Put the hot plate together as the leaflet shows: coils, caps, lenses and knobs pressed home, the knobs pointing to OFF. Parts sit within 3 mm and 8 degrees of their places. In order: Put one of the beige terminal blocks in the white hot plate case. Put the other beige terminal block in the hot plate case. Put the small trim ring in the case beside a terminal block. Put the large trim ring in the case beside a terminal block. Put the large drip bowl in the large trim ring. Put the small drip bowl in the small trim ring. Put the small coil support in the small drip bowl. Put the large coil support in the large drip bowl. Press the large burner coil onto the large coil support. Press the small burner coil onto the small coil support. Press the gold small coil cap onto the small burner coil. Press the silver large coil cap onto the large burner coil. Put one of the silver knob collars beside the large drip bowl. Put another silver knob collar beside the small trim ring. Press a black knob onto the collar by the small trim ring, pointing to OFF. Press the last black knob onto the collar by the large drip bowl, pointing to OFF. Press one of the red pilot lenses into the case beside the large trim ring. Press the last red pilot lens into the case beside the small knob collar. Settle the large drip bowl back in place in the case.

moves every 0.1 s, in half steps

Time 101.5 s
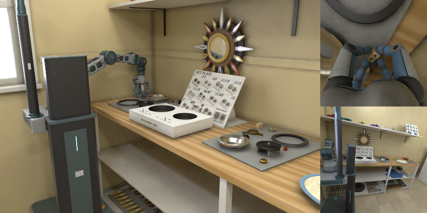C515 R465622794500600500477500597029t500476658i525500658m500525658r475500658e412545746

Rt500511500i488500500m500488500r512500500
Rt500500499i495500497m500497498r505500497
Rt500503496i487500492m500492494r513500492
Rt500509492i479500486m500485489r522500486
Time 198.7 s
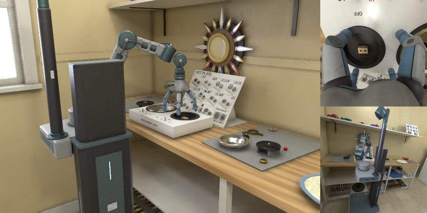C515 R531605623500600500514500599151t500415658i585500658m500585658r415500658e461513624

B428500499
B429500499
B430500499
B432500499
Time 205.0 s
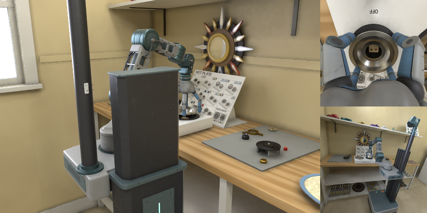C515 R535605619500600500515500599132t500424658i575500658m500576658r424500658e486512573

R498506498
R498508498
R500508500
R500508500
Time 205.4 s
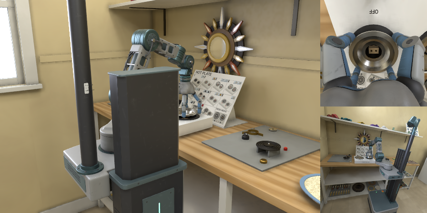C515 R535607619500600500515500599132t500424658i575500658m500576658r424500658e487513573

R500508500
R498510500
R498510500
R500508500
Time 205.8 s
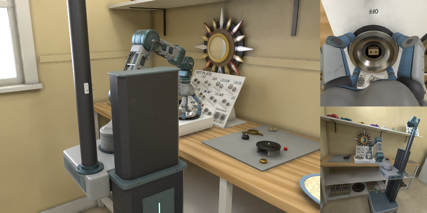C515 R534609619500600500515500599132t500424658i575500658m500576658r424500658e487513573

R500506500
R500506500
R500506500
R500504500
R500504500
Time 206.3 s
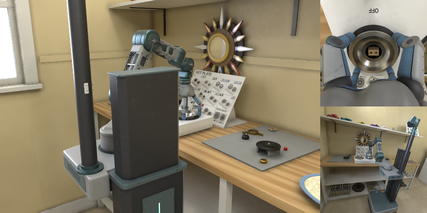C515 R535610619500600500515500599132t500424658i575500658m500576658r424500658e487513574

hold
R500500500
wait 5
Rt500505501i492499501m500492501r508499501
Rt500501500i499500500m500499500r501500500
Rt500498500i502500500m500502500r498500500
Rt500496500i504500500m500504500r496500500
Rt500496500i504500500m500504500r496500500
Rt500497500
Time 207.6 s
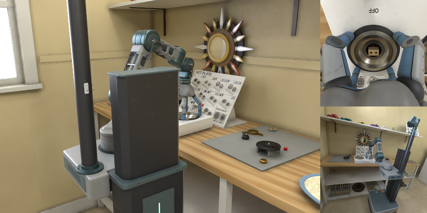C515 R535610619500600500515500599140t500421658i579500658m500579658r421500658e487513574

Rt500498500i502500500r498500500
Ri502500500r498500500
R500498500t500499500
R500492500
R500488500i499500500
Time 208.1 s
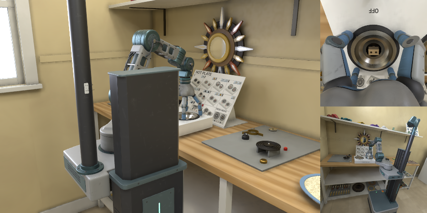C515 R535609619500600500515500599143t500418658i582500658m500581658r418500658e487513574

Rt500499500i501500500m500501500
Rm500502500
Rr499500500
Ri501500499r499500499
R502498498t500499499
R506484494m500501500
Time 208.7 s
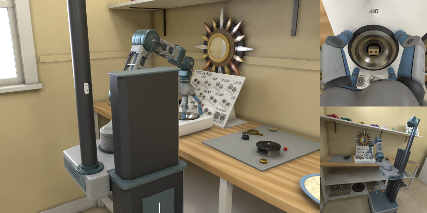C515 R535608619500600500515500599146t500417658i583500658m500583658r417500658e487513573

R514470484t500504500i496500500m500496500r504500500
R539472455500494500500t500513500i488500500m500489499r512500500
R569484429500486500500i488500500r512500500
R589496417500480502500t500512500i488500500m500489500r512500500
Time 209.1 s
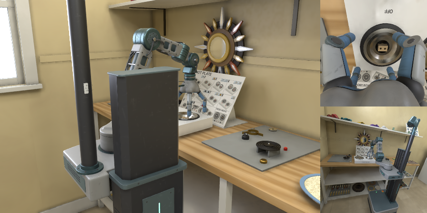C515 R542603610500600500510500600128t500427657i574500657m500575657r426500658e490511569

R595502421500480500500t500512500i488500500m500488500r512500500
R599508429500480500500t500512500i488500500m500487500r512500500
R605510437498480500500t500512500i488500500m500488500r512500500
R611510444498482500500t500512500i488500500m500488500r512500500
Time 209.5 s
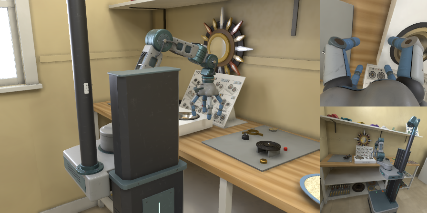C515 R563604595499600500495500600101t500441657i561500657m500561657r439500658e504513564

R613512452500482498500t500512500i488500500m500488500r512500500
R615512462500482498500t500506500i488500500m500488500r512500500
R620514472500480498500t500505500i495500500m500495500r505500500
R622514482500480498500t500503500i495500500m500495500r505500500
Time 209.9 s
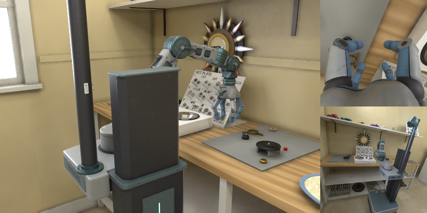C515 R588607586499600499481500598078t500451658i548500658m500549658r452500658e524522561

R622516490502480498500t500504499i496500499m500496499r504500499
R610514498502482498500t500502500i497500500m500497500r503500500
R596514503502482498500t500504499i495500499m500495499r505500499
R570510507500484498500t500500501i500500501m500499500r500500501
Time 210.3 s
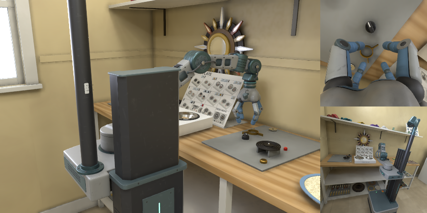C515 R611610585499600500467500595071t500455657i545500657m500545657r455500657e544538559

R548506505500488498500t500499500i501500500r499500500
R524502506
Rt500499500i501500500
R500500502
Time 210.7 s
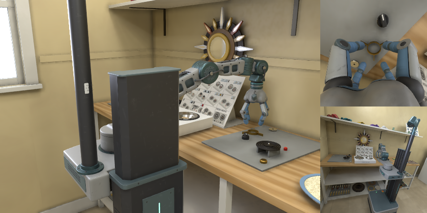C515 R617611586500600500462500593071t500455657i546500657m500545657r454500657e551547559

hold
hold
R498524496
R496550494
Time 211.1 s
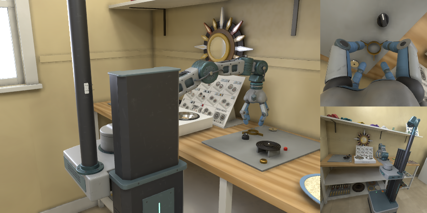C515 R617612586500600500462500593071t500454657i546500657m500545657r454500657e550546559

R496558496
R500548498
R500536500
R500524500t500506500i494500500m500495500r506500500
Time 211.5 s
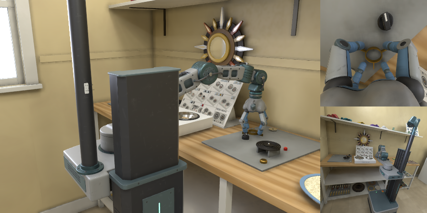C515 R617623585500600500462500593071t500454657i546500657m500545657r454500657e550548559

R500514500t500512500i488500500m500489500r512500500
R500506500t500512500i488500500m500489500
R500504500t500511500i488500500m500489500r512500500
Rt500503498i493500498m500494498r506500498
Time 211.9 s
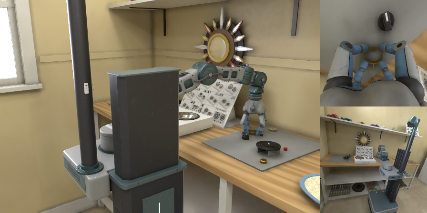C515 R617624585500600500463500593050t500466658i535500658m500535657r464500658e550548559

Rt500507496i487500494m500487494r514500494
Rt500512494i482500492m500479491r521500491
Ri483500493m500480492
R498490498t500510496r519500492
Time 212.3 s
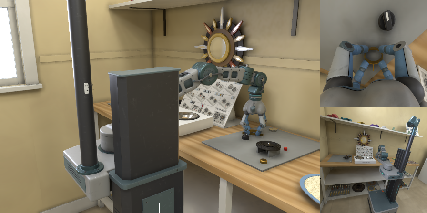C515 R617625585501600500462500593046t500468656i532500656m500534656r466500656e550548559

R498472498
R492442500
R476412498
R448408497500504500500
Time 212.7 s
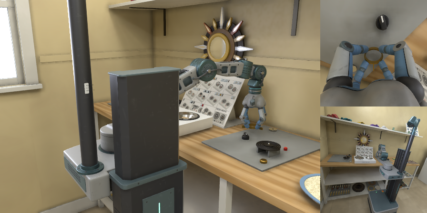C515 R615614585501600500463500593046t500468656i532500656m500534656r466500656e547542559

R414428495500512502500
R390458500500518502500
R380478506500520500500
R376490514498520500500
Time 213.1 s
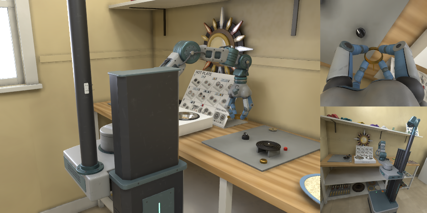C515 R595603585501600501473500596046t500468656i532500656m500534656r466500656e528523559

R378496524498520502500
R380500532498520502500
R385502540498520502500i485500494m499480492
R389504550500518502500m499480492
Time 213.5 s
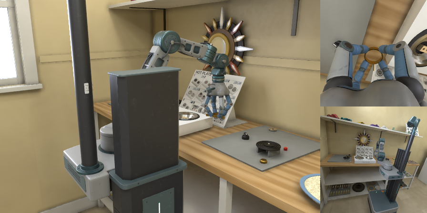C515 R569603591501600500487500599046t500468656i532500656m500534656r466500656e507514562

R395506559500518502500m498480492
R399508567500520502500m498480492
R403508575498520502500m498480492
R413508575500520500500t500509497m498480492
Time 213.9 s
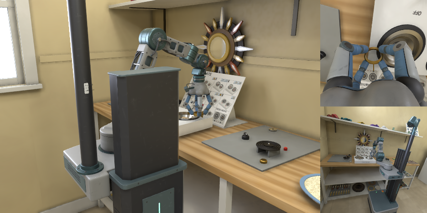C515 R548605605500600500501500600046t500468656i532500656m500534656r466500656e493511567

R429508571500518500500m498480492
R447506557500516502500m498480492
R463504543500512502500m498480492
R478502526502508500500m498480492
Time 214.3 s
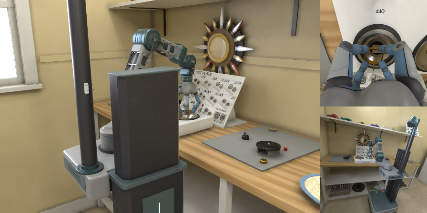C515 R536606617500600499513501599046t500468656i532500656m500534656r466500656e488512572

Rm498480492
Rm498480492
Rm498480492
Rm498480492
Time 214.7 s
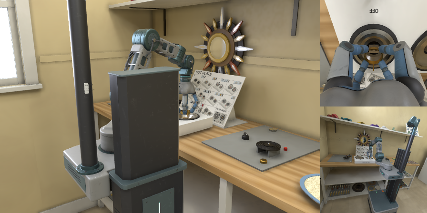C515 R535606619500600500515500599046t500468656i532500656m500534656r466500656e487512573

Rm497480492
R498504498m497480492r519501492
R496506498i485501494m497480492r519501492
R496508498i485501494m497480492r519501492
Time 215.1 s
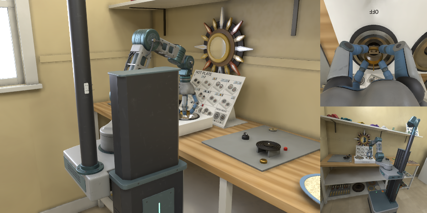C515 R534607618500600500515500599046t500468656i532500656m500534656r466500656e487512573

R498510500i485501494m497480492r519501492
R500510500i485501494m497480492r519501492
R500510500i485501494m497480492r519501492
R500510500i485501494m497480492r519501492
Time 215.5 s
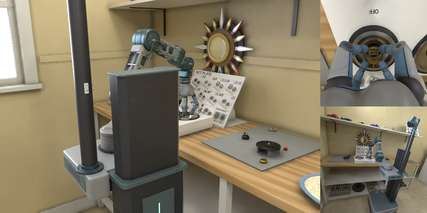C515 R534609618500600500515500599046t500468656i532500656m500534656r466500656e487513573

R500510500i485501494m497480492r519501492
R500510500i485501494m497480492r519501492
R500510500i485501494m497480492r519501492
R500510500i485501494m497480492r520501492
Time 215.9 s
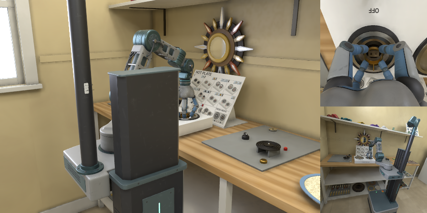C515 R534611619500600500515500599046t500468656i532500656m500534656r466500656e488513574

R500506500i485501494m496480492r520501492
R500504500i485501494m496480492r520501492
R500504500i485501494m496480492r520501492
Ri485501494m496480492r520501492
R500500500i485501494m496480491
Ri485501494m496480491
Ri485501494m496480491
Ri486501494m496480491
Ri486501494m496480491r520501491
Ri486501494m496480492r520501491
Rt500505498i492500497m498489496r511500496
Rt500501500i499500500m500499500r501500500
Rt500498500i502500500m500502500r498500500
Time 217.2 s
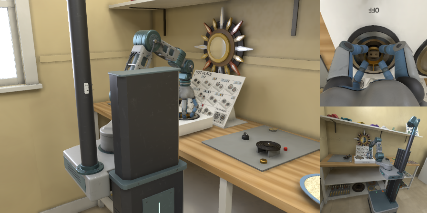C515 R534612619500600500515500599048t500468656i532500656m500534656r466500656e488513574

Rt500496500i504500500m500503500r497500500
Rt500497500i503500500
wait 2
Rt500498501i503500501m500501501r498500501
Rt500497501i504500501m500502501
Rt500496501m500503501r497500501
hold
R500498500
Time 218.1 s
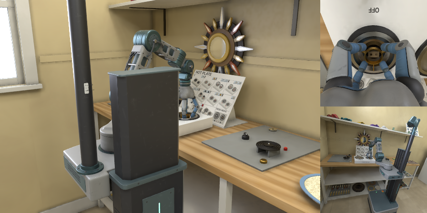C515 R534612619500600500515500599060t500460657i539500657m500540657r460500657e488513574

R500486500
R500470500t500494500i506500500m500506500r494500500
R498466498
R498470498498500502500
